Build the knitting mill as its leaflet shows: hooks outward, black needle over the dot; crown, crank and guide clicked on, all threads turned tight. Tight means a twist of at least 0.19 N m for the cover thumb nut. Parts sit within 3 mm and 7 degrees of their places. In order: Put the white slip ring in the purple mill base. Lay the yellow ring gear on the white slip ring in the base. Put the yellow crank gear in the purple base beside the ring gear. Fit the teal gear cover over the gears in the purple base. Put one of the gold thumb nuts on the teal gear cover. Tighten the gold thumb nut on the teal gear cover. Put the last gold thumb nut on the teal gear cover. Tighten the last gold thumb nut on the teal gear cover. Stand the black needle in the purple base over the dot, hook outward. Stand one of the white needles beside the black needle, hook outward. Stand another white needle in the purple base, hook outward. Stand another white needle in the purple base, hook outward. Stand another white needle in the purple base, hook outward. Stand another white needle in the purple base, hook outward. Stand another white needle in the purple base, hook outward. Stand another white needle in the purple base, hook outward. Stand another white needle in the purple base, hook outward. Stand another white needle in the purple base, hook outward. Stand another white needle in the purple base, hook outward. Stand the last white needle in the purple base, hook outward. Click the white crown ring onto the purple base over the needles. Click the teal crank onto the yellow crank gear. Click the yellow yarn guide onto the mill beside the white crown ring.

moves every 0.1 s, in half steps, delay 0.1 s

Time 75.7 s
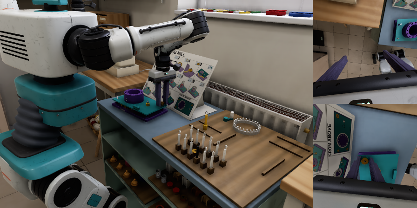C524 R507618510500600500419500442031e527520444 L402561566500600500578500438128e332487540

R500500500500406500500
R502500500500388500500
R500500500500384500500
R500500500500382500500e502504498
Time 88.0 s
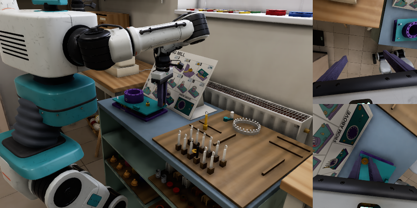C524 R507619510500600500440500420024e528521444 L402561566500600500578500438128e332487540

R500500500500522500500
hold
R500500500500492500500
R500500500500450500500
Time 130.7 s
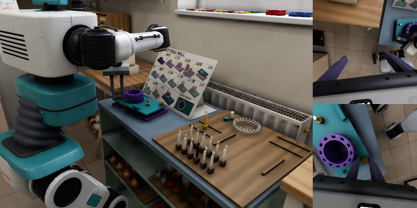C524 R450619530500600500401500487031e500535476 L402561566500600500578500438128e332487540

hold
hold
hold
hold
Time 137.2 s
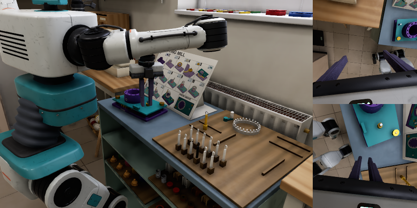C524 R491603473500600501593500536018e535523418 L402561566500600500578500438128e332487540

R571500400498416498500
R570498402498416498500
R570498404498418498500
R569500408496420499500
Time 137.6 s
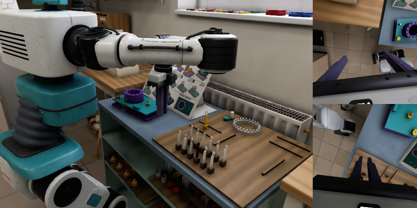C524 R506603451500600502552499585018e532528383 L402561566500600500578500438128e332487540

R567502409496422499497
R567502409498424498497
R567500409498424498497e427532420
R569502408498422498497e429536436
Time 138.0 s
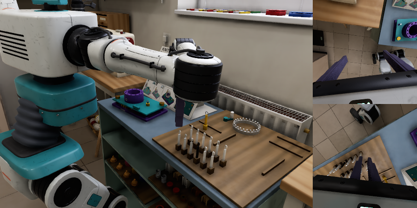C524 R521603431500600501495499600018e516534358 L402561566500600500578500438128e332487540

R569502408498422498500
R563504411498426498500
R541504441496452499500
R517502477
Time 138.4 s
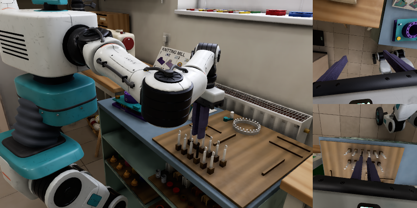C524 R534603413500600501443499582015e501540345 L402560566500600500578500438128e332487540

R505500495498498498500
hold
hold
hold
hold
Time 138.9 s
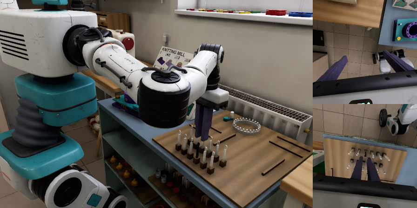C524 R535603411500600500440500580015e500540345 L402561566500600500578500438128e332487540

hold
R493520497500502502500
R489542494
R491550493500502500500e491502495
R495546497e496506499
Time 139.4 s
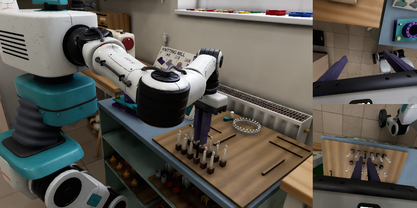C524 R534608411499600500441500581015e499540344 L402561566500600500578500438128e332487540

R498530500
R500512500
hold
hold
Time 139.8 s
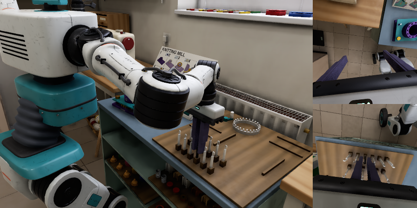C524 R533614410500600500442500581015e499540344 L402560566500600500578500438128e332487540

R500500500500500500485
hold
hold
hold
hold
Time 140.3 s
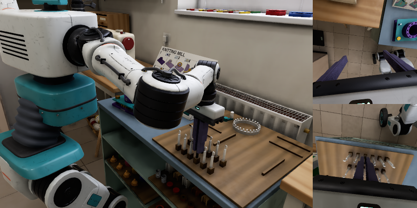C524 R533615410500600500442500581007e499540344 L402561566500600500578500438128e332487540

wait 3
R500466500
R500430500
R500410500e505508505
R497406507498502502500
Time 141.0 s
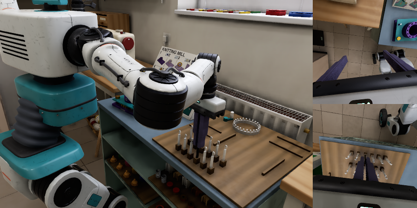C524 R533607410500600500442500581007e498540343 L402561566500600500578500438128e332487540

R481426531498512502500
R463456559498522500500
R446480583500530500500
R437494599500536502500
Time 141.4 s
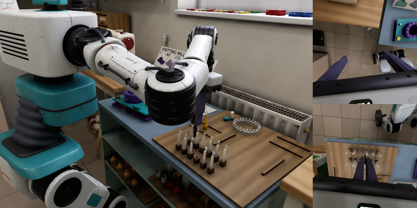C524 R529591417500600499449501586007e505539348 L402561566500600500578500438128e332487540

R433500604502538502500
R434500606502538502500
R432500606502538502500
R434502606502538502500e564460622
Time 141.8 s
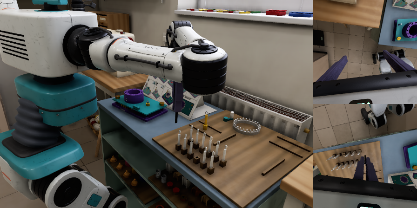C524 R515590439500600499475501597007e523531366 L402561566500600500578500438128e332487540

R434504606502540502500e549456634
R434502606502540502500
R434502606502538502500
R434504606502538502500
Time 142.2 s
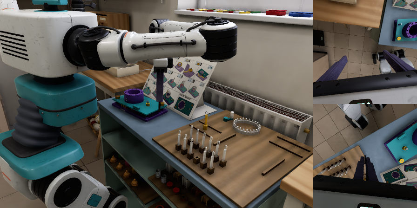C524 R500591462500600499505501600007e535522396 L402561566500600500578500438128e332487540

R434504606502538500500e489478639
R434502608504538499500e476478631
R434502608504538501500e465486623
R434504606502538502500e456490616
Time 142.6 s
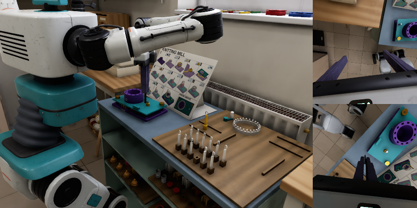C524 R486592485500600499533501594007e533517428 L402561566500600500578500438128e332487540

R434504606502540500500
R436504605504538499500
R442508596504534501500
R452514580502528502500
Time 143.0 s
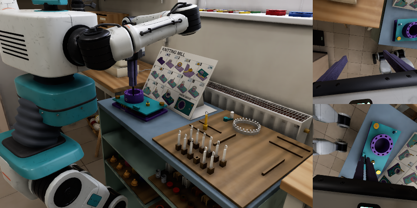C524 R471592508500600499559501580007e521516454 L402561566500600500578500438128e332487540

R473510549502518500500
R493504519
hold
hold
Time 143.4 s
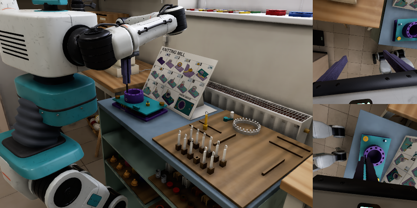C524 R464594519500600499570501571007e513517463 L402561566500600500578500438128e332487540

hold
R500500500
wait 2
R500502500
R500506498
R500508498
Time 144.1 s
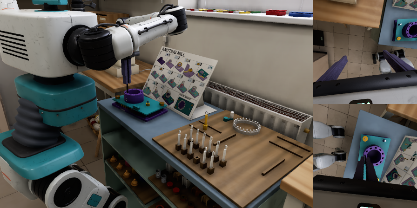C524 R464595519500600500570500571007e513517463 L402561566500600500578500438128e332487540

R502506500
R500508500
R500508500
R500506500
